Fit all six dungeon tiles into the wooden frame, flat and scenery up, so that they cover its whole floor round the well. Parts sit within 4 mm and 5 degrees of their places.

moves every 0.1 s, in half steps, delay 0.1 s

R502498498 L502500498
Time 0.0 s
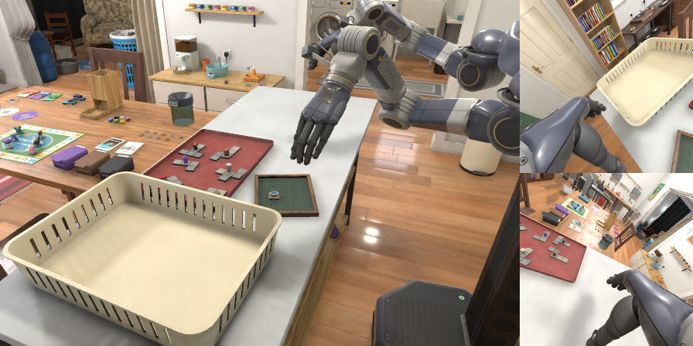C531 R557588571496600499422497562096t515488623i521606624m504606625r487607622l472604602e636568600 L530595440492599509560497580096t515512623i521394624m504394625r487393622l472396602e596593493

Rm500498500
Ri498500500m500481499r500489501l500498501
Ri496500500m500456485r500458494l502476507
Ri495500500m502444462r502436467l506446496
Ri496500500m502457456r503447447l507438468
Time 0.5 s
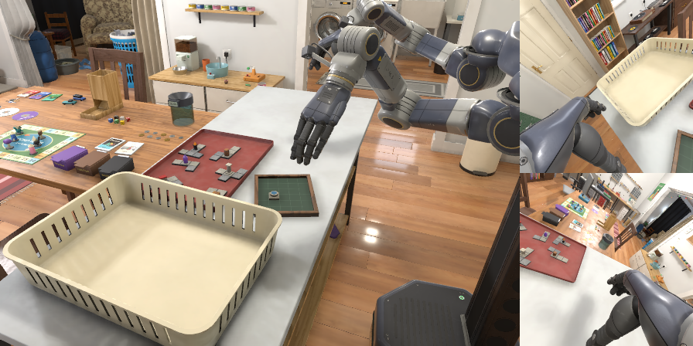C531 R557588571496600499422498562087t515488623i518605624m504574619r487580621l473591608e636568600 L530595440492599509560498580096t515512623i521394624m504394625r487393622l472396602e596593493

Rm502480467r502475452l504460454
hold
Rm500498493l501500485
Rm500500495r500500498l501500497
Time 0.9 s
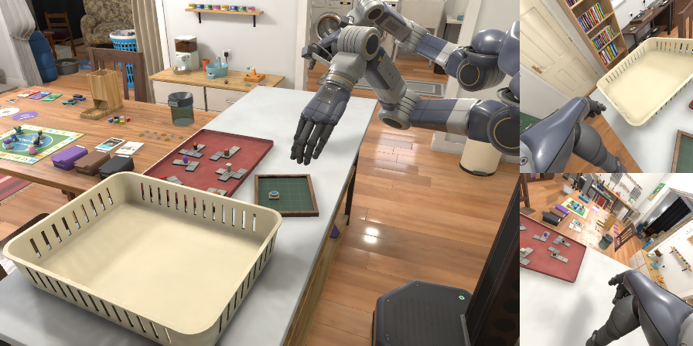C531 R557588571496600499422498562071t515488623i515605624m506543578r490540568l478539564e636568600 L530595440492599509560498580096t515512623i521394624m504394625r487393622l472396602e596593493

Rl501500498e492514499
Re482530496
Rr500500499l500500498e477538494
Rl500500498
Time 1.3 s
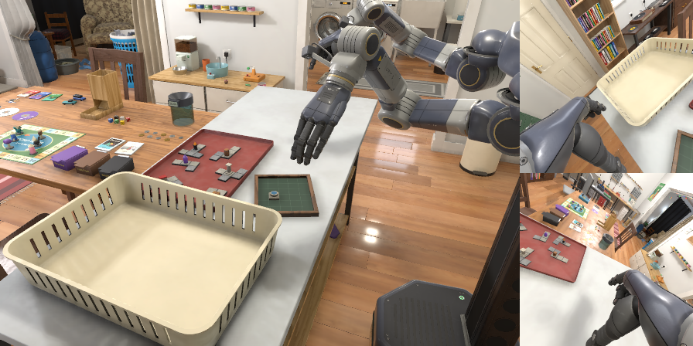C531 R557588571496600499422498562072t515488623i515605624m506543574r490540567l479539562e634571600 L530595440492599509560498580096t515512623i521394624m504394625r487393622l472396602e596594493

hold
hold
hold
B502500506
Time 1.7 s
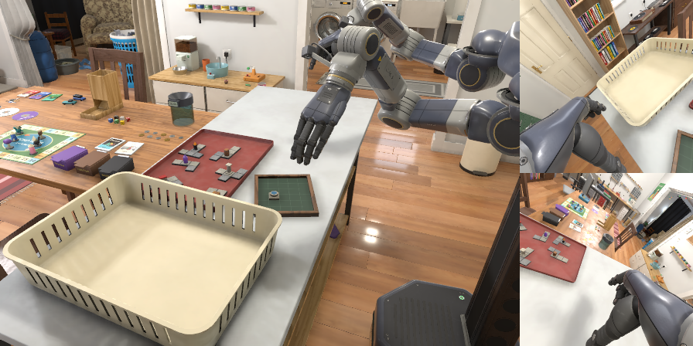C531 R557588571496600499422498562072t515488623i515605624m506543574r490540566l478539560e633574600 L530595440492599509560498580096t515512623i521394624m504394625r487393622l472396602e596593493

B505501515
B509502526
B512503537
B515503547
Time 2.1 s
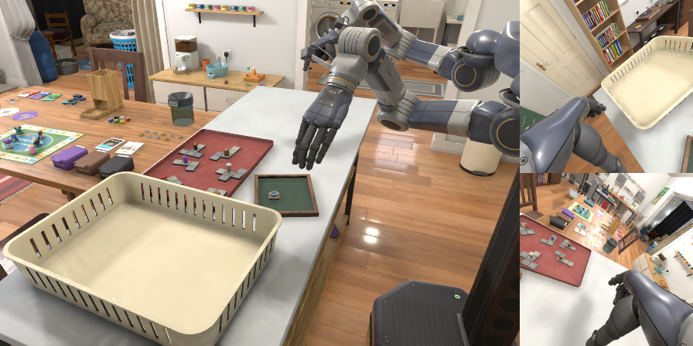C531 R549588565496600499418498558072t515488623i515605624m506543574r490540566l478539560e626574598 L530594433492599508555498584096t515512623i521394624m504394625r487393622l472396602e593594489

B518504555
B521504563
B523505569
B524506574
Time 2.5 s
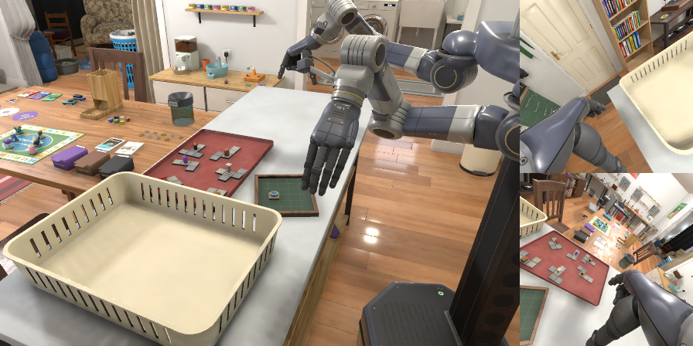C531 R527588542497600498409498542072t515488623i515605624m506543574r490540566l478539560e598574589 L531595409491599507539498592096t515512623i521394624m504394625r487393622l472396602e585594477

B525506577
B525506578
B525506578
B525506577
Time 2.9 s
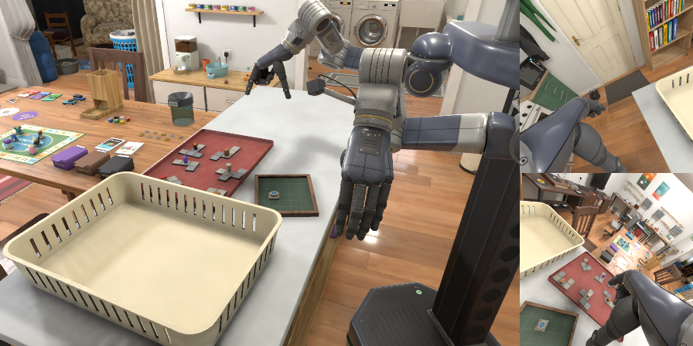C531 R504588506497600498402498520072t515488623i515605624m506543574r490540566l478539560e563574569 L539595377489599504517497599096t515512623i521394624m504394625r487393622l472396602e576593457

B524506574
B522505569
B520504563
B518504555
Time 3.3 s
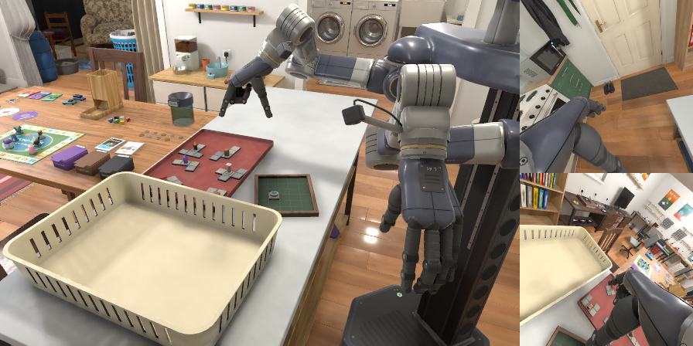C531 R491588469498600497400498498072t515488623i515605624m506543574r490540566l478539560e535574543 L554595351489599502495497600096t515512623i521394624m504394625r487393622l472396602e572593436

B515504546
B512502537
B509501527
B505501516
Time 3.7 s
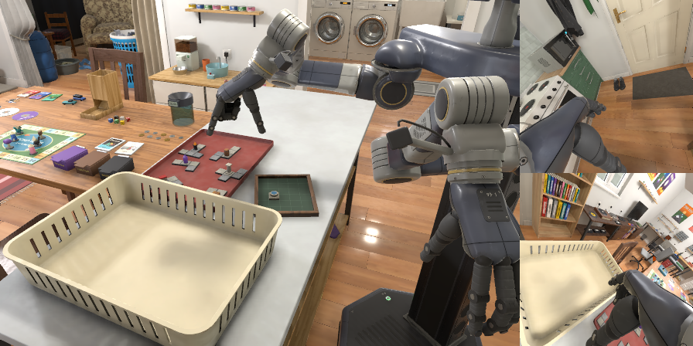C531 R488588445498600497401498485072t515488623i515605624m506543574r490540566l478539560e520574522 L565595337488599501482497598096t515512623i521394624m504394625r487393622l472396602e572593422

hold
hold
hold
hold
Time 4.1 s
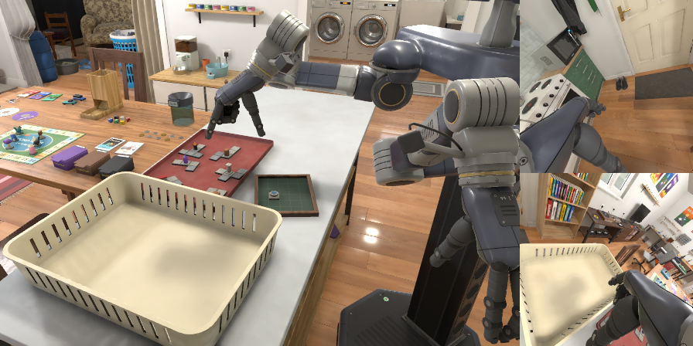C531 R488588443498600497401498483072t515488623i515605624m506543574r490540566l478539560e517574518 L567595335488599500480497598096t515512623i521394624m504394625r487393622l472396602e572593419

hold
hold
hold
hold
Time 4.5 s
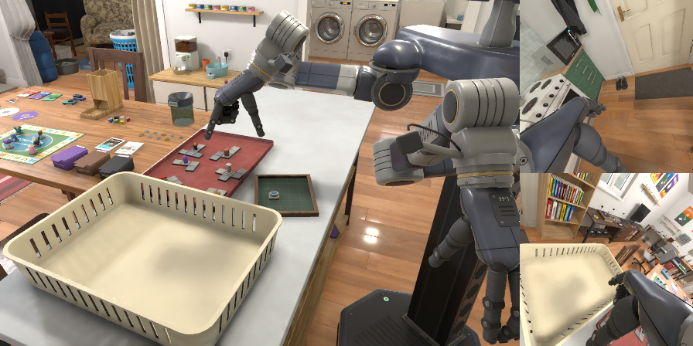C531 R488588442498600497401498483072t515488623i515605624m506543574r490540566l478539560e517574518 L567595335489599500480497598096t515512623i521394624m504394625r487393622l472396602e572594419

R500500504t500505501i500489501
R495504506502498502500t500512501i500483501e505488516
R484514519504496504500i500484501e511486531
R471524535506494503500t500513500i500487500e513502541
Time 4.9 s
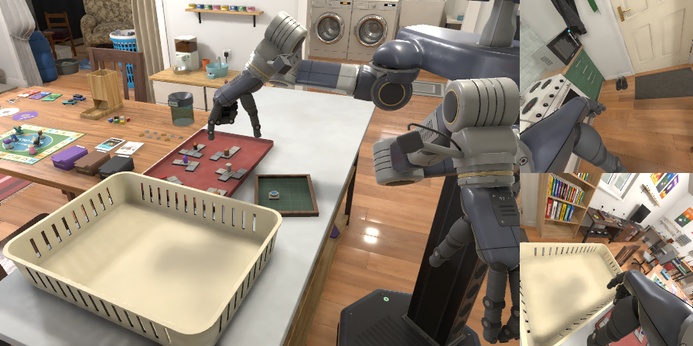C531 R486589444497600498402497482057t515496624i515592625m506543574r490540566l478539560e518573520 L567595335488599500480497598096t515512623i521394624m504394625r487393622l472396602e572594419

R451540556508490505500t500513500i500486500
R434552572513486507500t500514500i500487500
R423560583515484509500t500513500i500488500
R419566589517482511500t500511500i500496500
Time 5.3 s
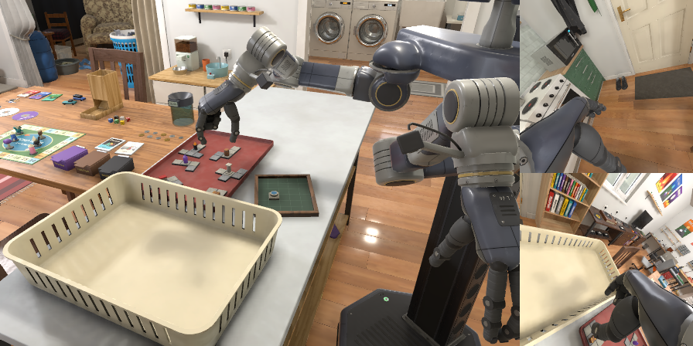C531 R474599457493600506404495473034t515511624i515576625m506543574r490540566l478539560e521578530 L567595335488599500480498598096t515512623i521394624m504394625r487393622l472396602e572594419

R417568591519482510500t500510500i500496500
R415568591519482508500t500502500i500495500l501500499
R415566591519482508500t501513497i502482496m500500498r500501498l501500497e522536526
R415566591519482508500t500501500i500499500m500500501r500501500l501500500e520524522
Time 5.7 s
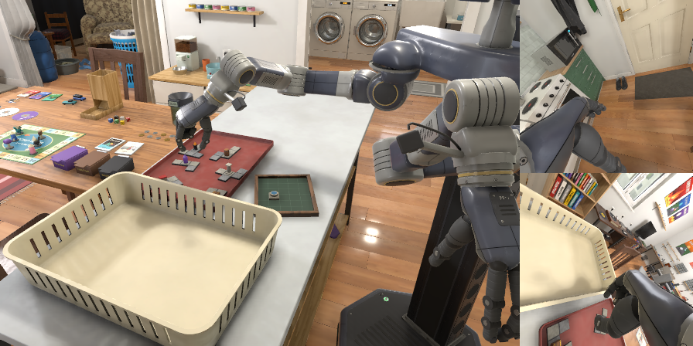C531 R454614478486597518409494460021t515520624i516570625m506543574r490540566l479539560e527588540 L567595335488599500480497598096t515512623i521394624m504394625r487393622l472396602e572594419

R415568591519482508500t501513498i501490498m500500499r500500499l500500499
R417566589519484508500t499497501i498509502m500500502r500500501l500500501
R421564585519484506500
R428560576517486507500m500500501r500500501e491514483
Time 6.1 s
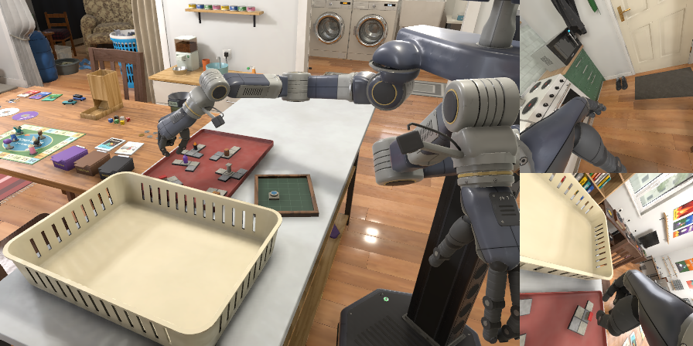C531 R435629498478593529415497448011t516528623i516565625m506543574r490540565l479539559e530594543 L567595335488599500480498598096t515512623i521394624m504394625r487393622l472396602e572594419

R445558559514490505500t500497501
R461556539510492503500
R480550522506494503500
R493542509
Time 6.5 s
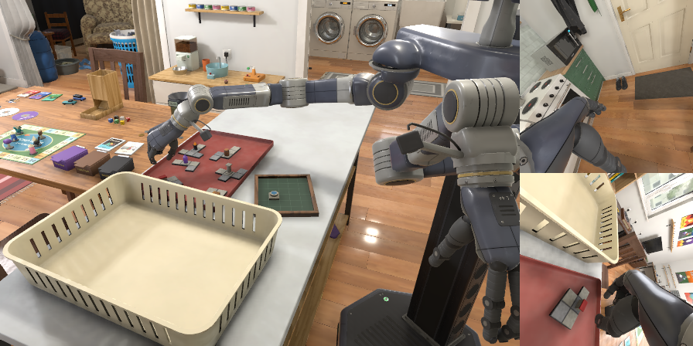C531 R424642511474590536419500441019t515523624i515570625m506543574r490540566l479539559e529598539 L567595335488599500480498598096t515512623i521394624m504394625r487393622l472396602e572593419

R500530502
R502518498
hold
R502500498
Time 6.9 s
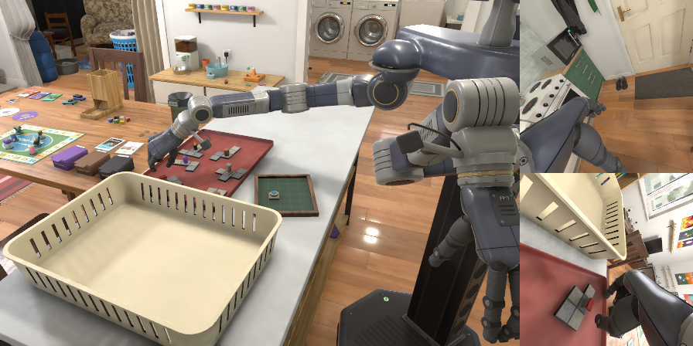C531 R423649511473589536420500441019t515523625i515570625m506543574r490540566l479539559e529601538 L567595335488599500480498598096t515512623i521394624m504394625r487393622l472396602e572593419

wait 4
R504496500
R506494498
hold
R504496500
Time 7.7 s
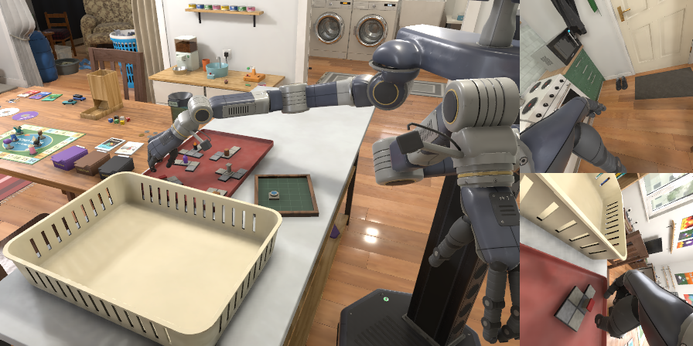C531 R423648511473589536420500441019t515523625i515570625m506543574r490540566l479539559e529602538 L567595335488599500480498598096t515512623i521394624m504394625r487393622l472396602e572593419

hold
hold
R502502500
R502508500
R502520500
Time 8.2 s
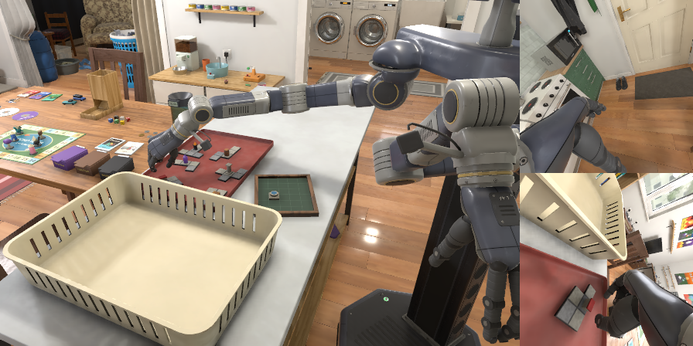C531 R423649511473589536419500441019t515523625i515570625m506543574r490540566l479539559e529602538 L567595335488599500480498598096t515512623i521394624m504394625r487393622l472396602e572593419

R500528500
R502534498
R502532500t500506500i500496500
R502522500i500495500e498504494
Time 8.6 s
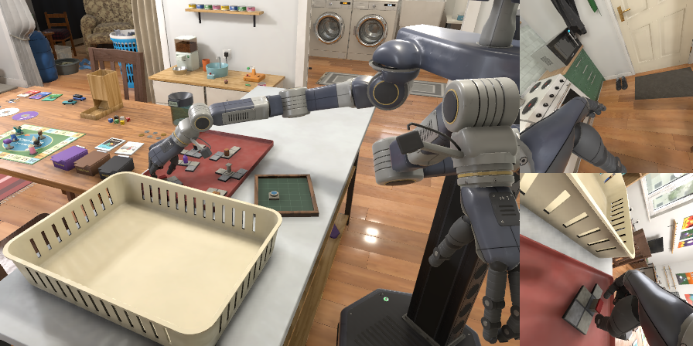C531 R423656511473589536419500441019t515523625i515570625m506543574r490540566l479539559e529604536 L567595335488599500480498598096t515512623i521394624m504394625r487393622l472396602e572593419

R504512500t500506500i500495500
Rt500505500i500495500
Rt500505500i500495500
Rt500505500i500497500
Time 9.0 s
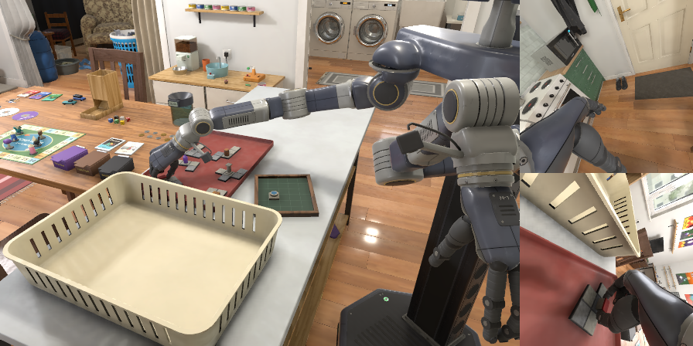C531 R423658511473589536420500441009t515530625i515565626m506543574r490540566l479539559e529605536 L567595335488599500480498598096t515512623i521394624m504394625r487393622l472396602e572594419

Rt500505498i501495498
R502492500t501510497i502489497m500500497r500500497l500500498
R502484500t501514495i502485495l501500497
R506466498500498500500m500500497r500500497
R517448493500496500500t501515495i502485495m500500497r500500497l501501497
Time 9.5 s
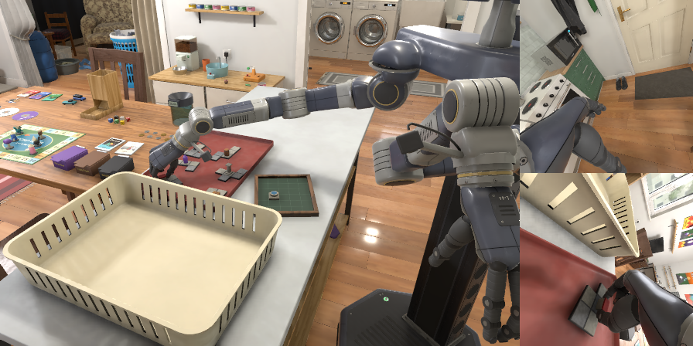C531 R423657511473589536420500441007t515531624i516563625m506543572r490540564l479539558e529605536 L567595335488599500480498598096t515512623i521394624m504394625r487393622l472396602e572594419

R550438474500484500500t501514496m500500497r500500497
R583436457500472500500m500500497l500500498e539492555
R606440447500466500500m500500497r500500497l500500498e547494558
R610446443500464500500e544496548
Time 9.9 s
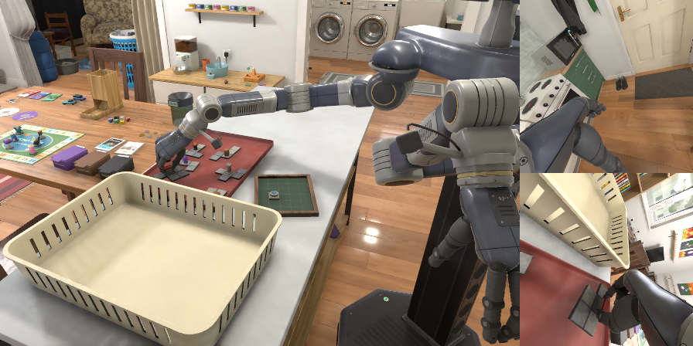C531 R432645506469589533427500432007t515531624i515563625m506543569r490540561l479540555e534603545 L567595335489599500480497598096t515512623i521394624m504394625r487393622l472396602e572593419

R588464452500470498500m500500497r500501497l500501498e533500531
R560482469500480498500e517498517
R531494483500490498500m500500497l500501498e509502507
R511498493500496498500
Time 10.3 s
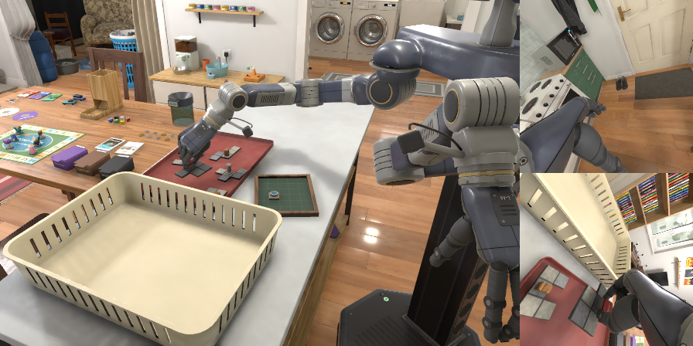C531 R450637496462589526443500418007t515531624i515563625m506544566r490541558l478540553e543602553 L567595335488599500480497598096t515512623i521394624m504394625r487393622l472396602e572593419

Rm500501498r500501499l500501499
R502496500
B499499499
Rm500501499r499501499 B493494489
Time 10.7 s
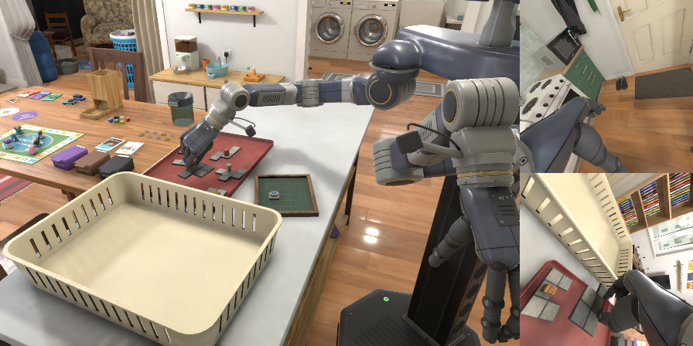C531 R451637495462589525444500417007t515531624i515563625m506544563r490542557l478541551e543602553 L567595335489599500480498598096t515512623i521394624m504394625r487393622l472396602e572594419

B482484472
B471475455
B465470446
B465470446
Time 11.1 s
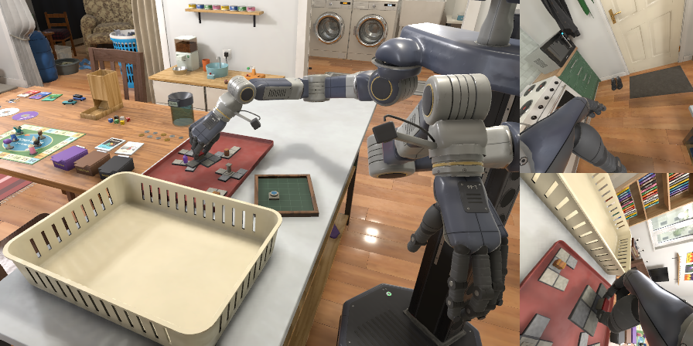C531 R457637517465589529438501421008t515531624i515563625m506545562r490542556l478542551e553602569 L560596348488599502488497599096t515512623i521394624m504394625r487393622l472396602e572593433

B471475455
B482485472
hold
hold
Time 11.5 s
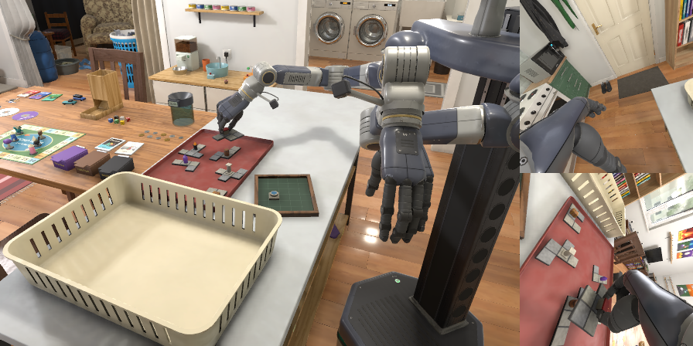C531 R471637559468589532428499430008t515531624i515563625m506545562r490542556l478542551e572602594 L551594378489599502501498600096t515512623i521394624m504394625r487393622l472396602e573594457

hold
hold
hold
hold
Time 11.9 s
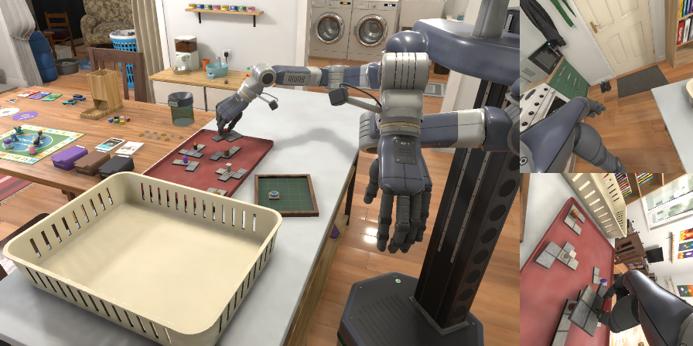C531 R470637556469589533428501430008t515531624i515563625m506545562r490542556l478542551e572602594 L550595375489599503501497600096t515512623i521394624m504394625r487393622l472396602e573594457

hold
hold
hold
hold
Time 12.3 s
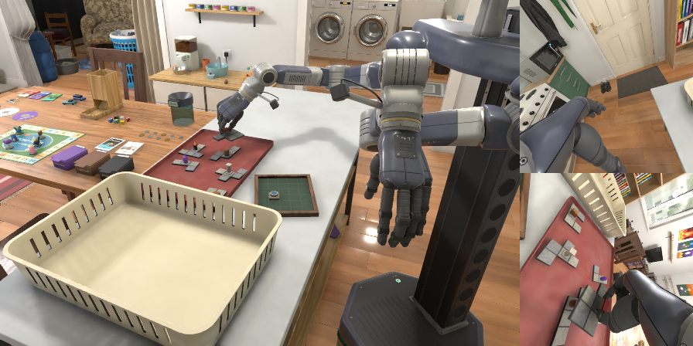C531 R471637557468589533428500430008t515531624i515563625m506545562r490542556l478542551e572602594 L550595376489599503501498600096t515512623i521394624m504394625r487393622l472396602e573594457

R508498497500498500500
R517498489500494500500
R536498469498486500500
R558498451498478500500
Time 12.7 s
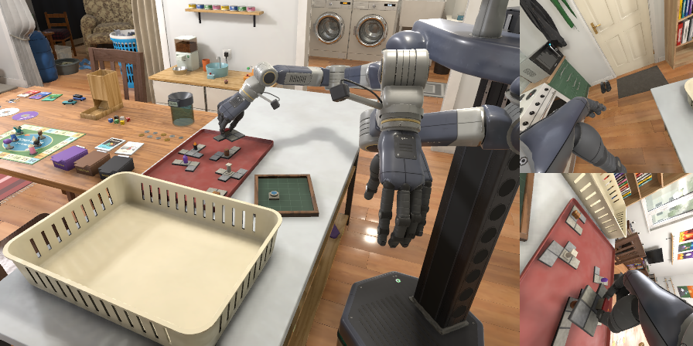C531 R472637556468589532430500429008t515531624i515563625m506545562r490542556l478542551e573603594 L550595376489599503501498600096t515512623i521394624m504394625r487393622l472396602e573594457

R581498433498470498500e533512511
R595498418498462498500e535510511
R605500411498458496500e533514507
R607500409498458496500e526514504
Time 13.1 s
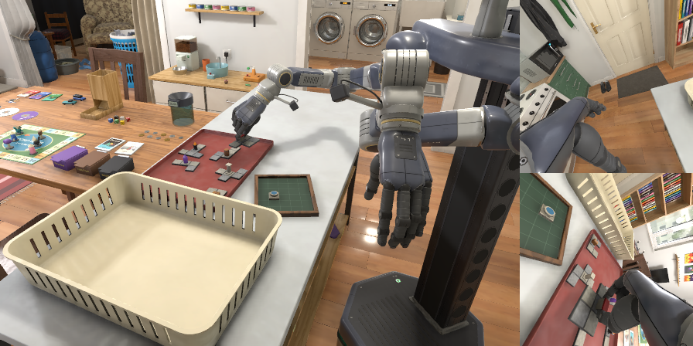C531 R488637542462590523447499415008t515531624i515563625m506545562r490542556l478542551e580606597 L551595376489599503501497600096t515512623i521394624m504394625r487393622l472396602e573594457

R607500409498456496500e520512502
R605504409498456496500e512512499
R601516411498458496500e506516496
R593528418498462496500
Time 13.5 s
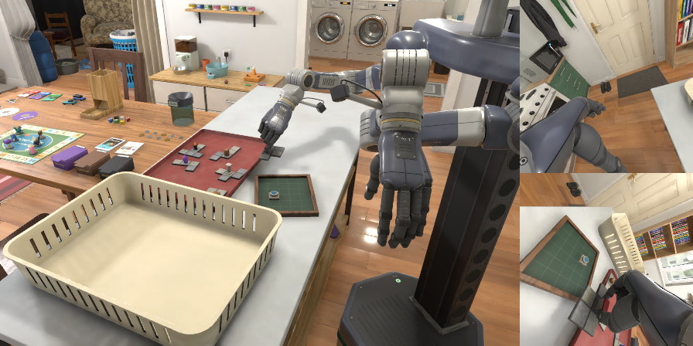C531 R510638521459591509477499403008t515531624i515563625m506545562r490542556l478542551e586609597 L551595376489599503501497600096t515512623i521394624m504394625r487393622l472396602e573593457

R573540438498470496500
R551546458498480496500
R528548476500490498500
R513544489
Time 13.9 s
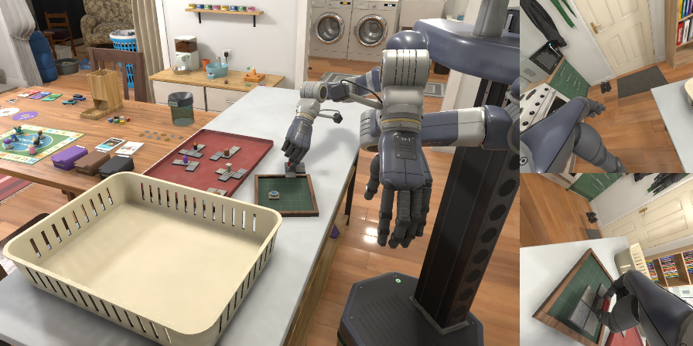C531 R526646507460592498499498400008t515531624i515563625m506545562r490542556l478542551e587614595 L550595376489599503501498600096t515512623i521394624m504394625r487393622l472396602e573594457

R504532498500498500500
R502518500
R502508500
hold
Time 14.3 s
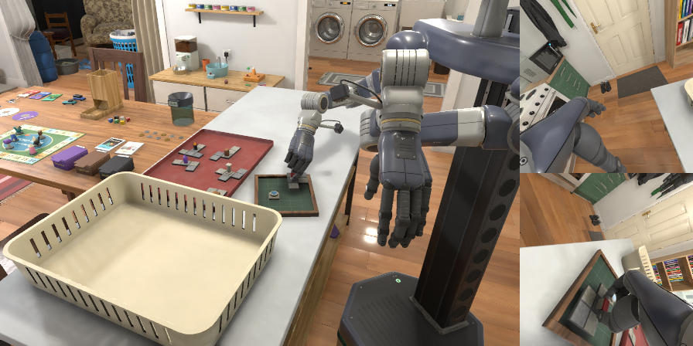C531 R527654506460592498501498400008t515531624i515563625m506545562r490542556l478542551e590618594 L550595376489599503501498600096t515512623i521394624m504394625r487393622l472396602e573594457

hold
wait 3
R502500500
hold
hold
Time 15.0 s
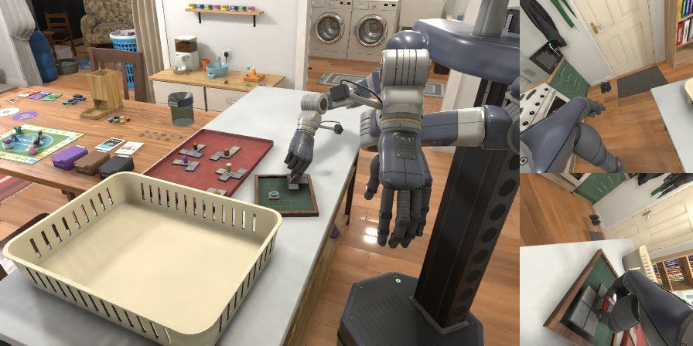C531 R527654506460592498501498400008t515531624i515563625m506545562r490542556l478542551e590618594 L550595376489599503501498600096t515512623i521394624m504394625r487393622l472396602e573594457

hold
R502500500
R502502502
R504504502
R504504500500502500500
R504506500
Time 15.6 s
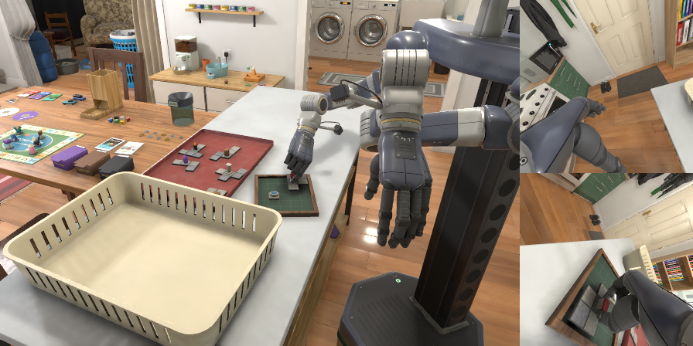C531 R527655506460592498501498400008t515531624i515563625m506545562r490542556l478542551e591618594 L550595376489599503501498600096t515512623i521394624m504394625r487393622l472396602e573594457

R502506500
R502508500
R502510500
R504506502
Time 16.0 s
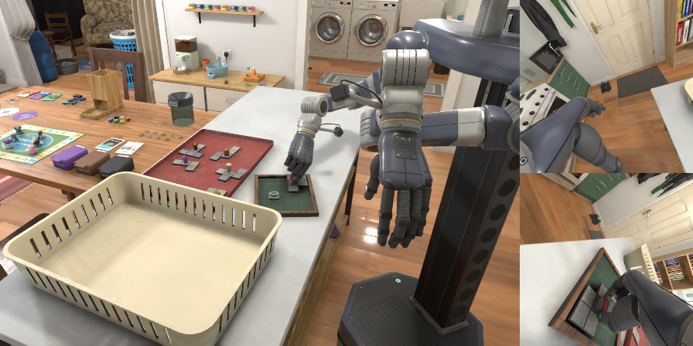C531 R527657507461592498500498400008t515531624i515563625m506545562r490542556l478542551e592619594 L550595376489599503501498600096t515512623i521394624m504394625r487393622l472396602e573594457

R506502501
R506500501
hold
hold
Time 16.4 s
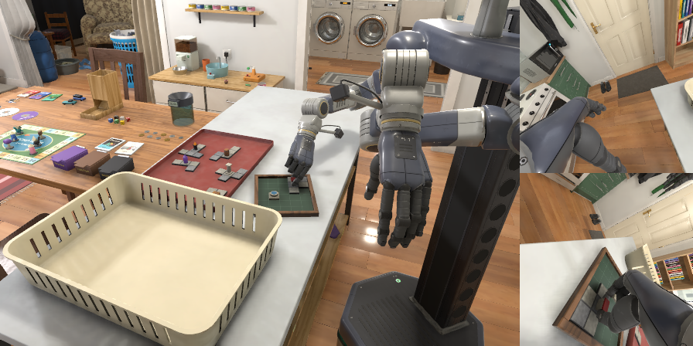C531 R528658507460592498500498400008t515531624i515563625m506545562r490542556l478542551e593620594 L550595376489599503501498600096t515512623i521394624m504394625r487393622l472396602e573594457

hold
Rt500507498i501493498
Rt500501500i500500501
Rt500498500i500502500
Rt500497500i500503500
Rt500496500i500503499
hold
Rm500499504r500498502l500499501
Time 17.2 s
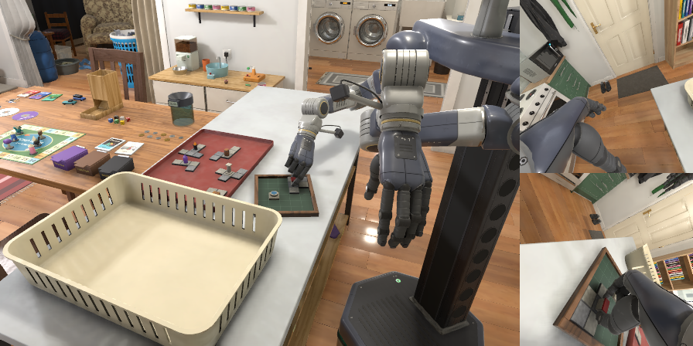C531 R528658507461592498500498400014t515527624i515567625m506545562r490542556l478542551e593620594 L550595376489599503501498600096t515512623i521394624m504394625r487393622l472396602e573594457

Rm500499506r500498506l500499503
R504494500
R502484500m500500505l501498506
R500472500500502500500t500496500i500503500m500501504r500500502l501499503
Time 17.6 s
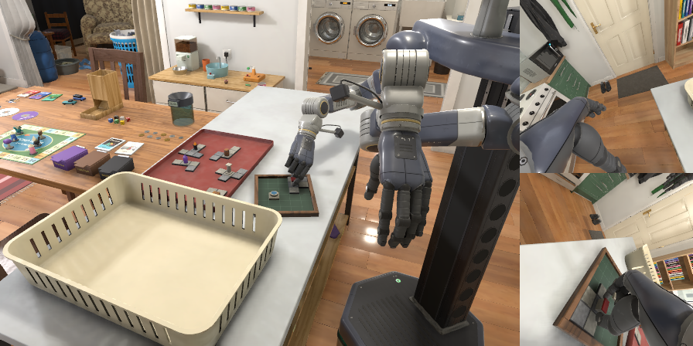C531 R528657507461592498500498400015t515526625i515568625m506544568r490540561l478541554e593620594 L550595376489599503501498600096t515512623i521394624m504394625r487393622l472396602e573594457

R498460496500504498500r500500502l500500503e476482506
R488456495498512496500m500500502l500500502e470484503
R475464490494522495500m500500502r500500502e467494495
R461476485491536491500r500500502
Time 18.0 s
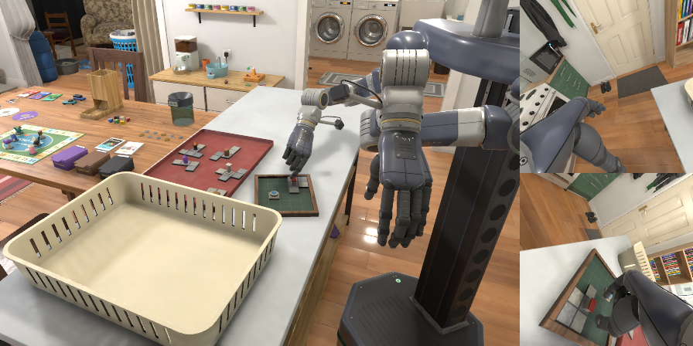C531 R526649507462593499494496400020t515523625i515571625m506545571r490540563l478540558e589617595 L551595376489599503501498600096t515512623i521394624m504394625r487393622l472396602e573594457

R444488481489550487500m500500502r500500502l501500501
R432494478489560487500l501500501
R424496474489568487500m500499501
R421494472491572487500m500499501
